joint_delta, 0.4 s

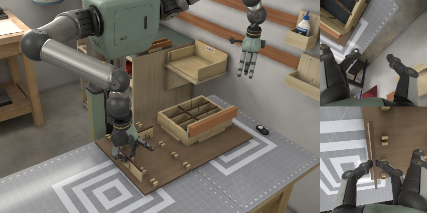R joints 106 50 -117 93 -70 14 43, 553 -318 74, 0 11 -99, 1 99 11, 0, tips 0 -9 144, 23 92 138, 0 8 145, -23 92 138. L joints 136 48 -132 103 -79 27 80, 515 339 230, 0 1 -100, -55 84 1, 63, tips 0 42 145, 23 -100 131, 0 -39 147, -23 -103 129. Torso joints 847. Base. Camera 1341 -826 890, -65 54 -54, 62 79 4

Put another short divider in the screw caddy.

R589448503570473553616500t500519489i500488507m500470481r500492505 L500500500499500500499501t500501500i500497497m500500500r500500500 B500500500
